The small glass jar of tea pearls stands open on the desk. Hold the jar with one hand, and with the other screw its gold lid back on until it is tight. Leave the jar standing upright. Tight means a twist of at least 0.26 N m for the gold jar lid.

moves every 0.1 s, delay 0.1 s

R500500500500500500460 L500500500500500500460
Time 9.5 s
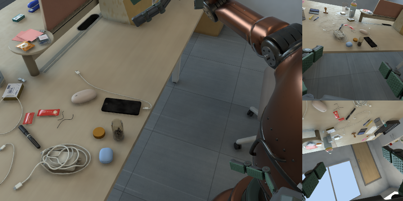C547 R486588421415551485511490401138e563616488 L533631313431542559566502575138e607678239

R498508501500500500460 L498502503500500500460
R495520503500500500460 L494506509500500500460
R489538503500500500460 L489511516500500500460
R482553501500500500460 L484515523500500500460
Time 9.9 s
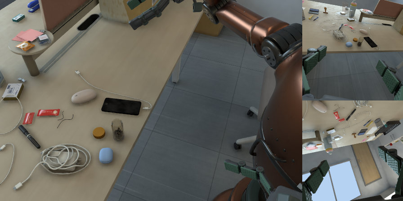C547 R485594422415551485511490401116e565621488 L532633315431542559566502575118e607679240

R476563494500500500460 L480518529500500500460
R471568487500500500460 L476522534500501500467
R467568480500500500465 L474524537500502500500
R464567475e500522492 L473526538500502500500e494510528
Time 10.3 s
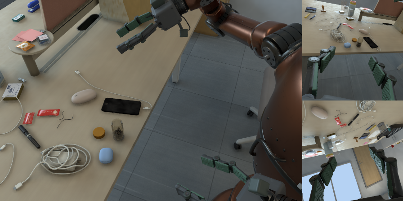C547 R475617418416552486511490401079e570634486 L524640326431542559566502575081e604682247

R466559474507495498500e488501496 L472525539501503500500
R472550476517488494500 L472525539501503500500
R477539480527481490500 L472526539501503500500
R481533483532477487500 L473527539500503500500
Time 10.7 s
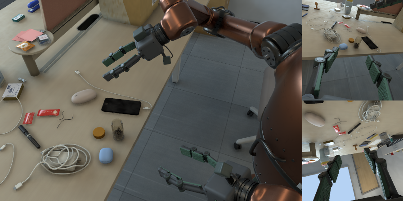C547 R464635410420558486521505402063e563630485 L514649339434542562569501573076e601684257

R484529485533474486500 L473527539500503500500
R485527487532471486500 L473528538500503500500
R487526488530470486500 L474528536501503499500
R487524490528470486500 L475529535501503499500e492501522
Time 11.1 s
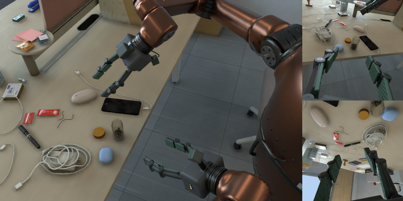C547 R459647405437577489557536426063e550608484 L503660354437542565572501570076e597685264

R488523491526469486500e466461482 L476529533501503500500e493501522
R488523492524467485500e464494480 L476531531e497502514
R489525492522465485500e463520478 L478532528500502500500e494500517
R489526491520464484500 L481531523500502500500
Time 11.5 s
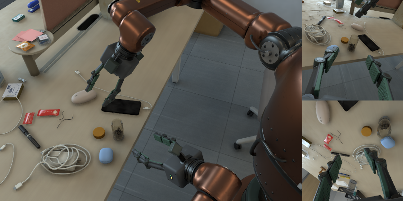C547 R455654402453588492582540460063e538602477 L496669364438542566573501568076e595685270

R491528490519463484500 L486526518
R492528490517462484500 L490521512
R493530491515461484500 L494514507
R493531493512460483500 L497508504
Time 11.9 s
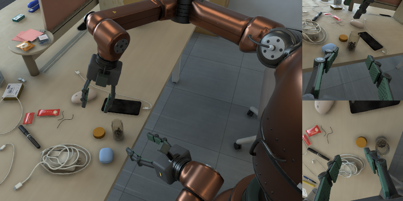C547 R452664399474597495596526508063e525611467 L492678369439542567575500567076e594685274

R495533495510461483500 L499503501
R497533496508462484500
R498532497506468487500
R499529499503478491500
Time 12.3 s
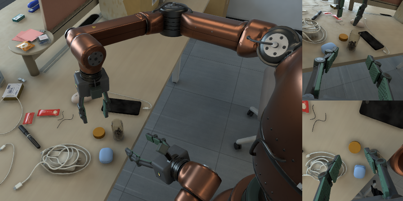C547 R450676397496600499585504552063e517617457 L491678369439542567574500567076e594685274

R500523500502488495500
R501513500
hold
R500500499
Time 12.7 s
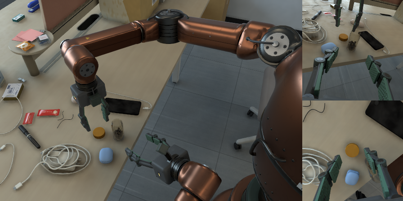C547 R450682397500600500579500561063e515620455 L491678369439542567574500567076e594685274

hold
hold
R501509499 L494504507
R501519499 L486509515
R501529499 L477515526
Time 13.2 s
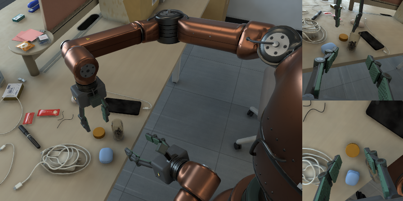C547 R450684397500600500580500561063e515621454 L490680371439542567574500567076e593684276

R500531500 L471518533
R501527500 L468519537
R501520499 L467518538500500500500
R501511499 L470516535
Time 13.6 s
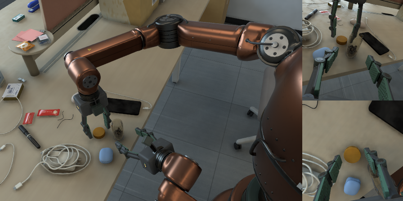C547 R450694397500600500580500561063e516625454 L479686383440542568575500566076e584680285

R500505500 L475513530e481485529
L480509524e485487524
L485506519e486487515
L490504511e489490507
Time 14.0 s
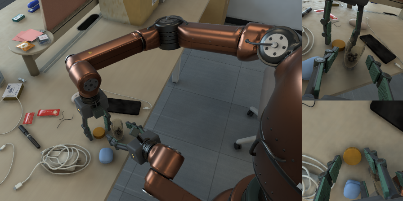C547 R450696397500600500580500561063e516626454 L471690392440542568575500566076e578674293

L496502505e494494502
Le498499500
hold
hold
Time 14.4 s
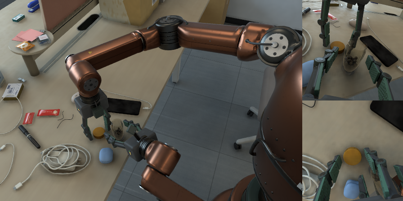C547 R450696397500600500580500561063e516626454 L469691394440542568575500567076e576673293

R501500500499500500460 L500500500500500500460
R501499500499500500460 L500499500500500500460
R501499500500500500460 L500499500500500500460
R500499499500500500460 L500499500500500500460
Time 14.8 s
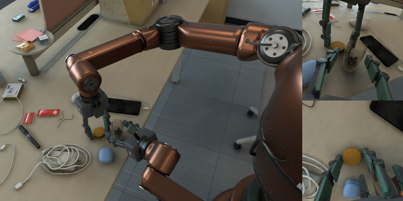C547 R451696397500600500580500561049e516626454 L469691394440542568575500567062e576673293

R500500499500500500460 L500500499500500500460
R500500499500500500490 L501500499500500500460
R500500500500500500490 L501500499500500500460
R500500500500500500490 L501500500500500500490
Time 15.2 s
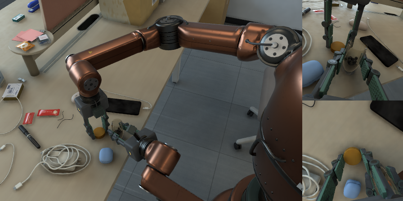C547 R450696397500600500580500561044e516626454 L469691394440542568575500567039e576673293

L500500500500500500490
L500500500500500500490
hold
hold
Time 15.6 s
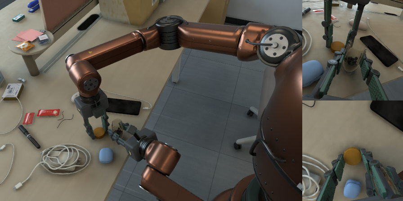C547 R450696397500600500580500561044e516626454 L469691393440542568575500567039e576673293

R501489500
R501477500e500493502
R500459499e499487503
R500450499500499500500
R500447499500489500500
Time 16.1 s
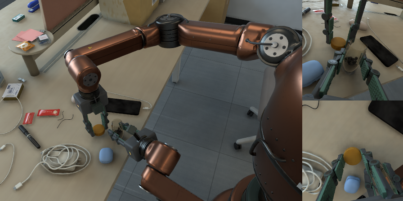C547 R450687397500600499580501561044e516622455 L469691394440542568575500567039e576673293

R501451500501478500500
R505458499501469499500
R510466498501465500500
R518475496500463499500
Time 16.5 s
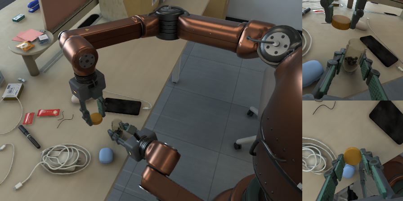C547 R451671397500600500562500579043e515614455 L469691394440542568575500567039e576673293

R525484496500463500500
R531491495500463499500
R533497494500464499500
R531502494500468499500
